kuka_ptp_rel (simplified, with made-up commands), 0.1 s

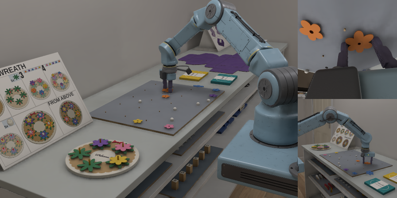R joints 40 58 20 75 -37 60 -83, 609 -305 22, 0 1 -100, 78 -62 -1, 49. Torso joints 493. Base. Camera -142 1138 563, 48 -81 -34, -86 -51 -3

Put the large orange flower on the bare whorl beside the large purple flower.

PTP_REL {A1 -0.02, A2 -0.36, A3 0.05, A4 0.01, A5 0.02, A6 0.40, A7 -0.16}
GRIP(40.0)
